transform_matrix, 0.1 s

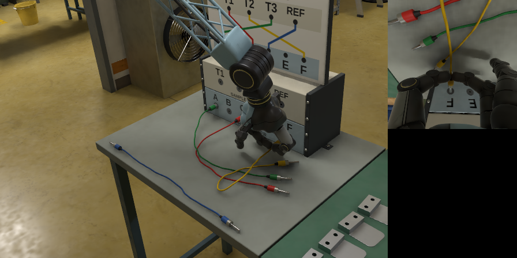R 861 -232 46, 26 5 -96, -17 99 0, 1, tips 0 -16 158, 30 93 176, 0 8 160, -30 94 177. Camera 190 -979 735, 43 74 -52, 83 -55 -10
matrix: -0.950 -0.166 0.263 0.861 -0.159 0.986 0.047 -0.232 -0.267 0.003 -0.964 0.046; gripper: 0.001; thumb: 0.000 -0.016 0.158; index: 0.030 0.093 0.176; middle: 0.000 0.008 0.160; ring: -0.030 0.094 0.177

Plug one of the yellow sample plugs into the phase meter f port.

matrix: -0.952 -0.166 0.258 0.862 -0.160 0.986 0.045 -0.232 -0.261 0.002 -0.965 0.045; gripper: 0.000; thumb: 0.000 -0.010 0.155; index: 0.030 0.094 0.176; middle: 0.000 0.000 0.156
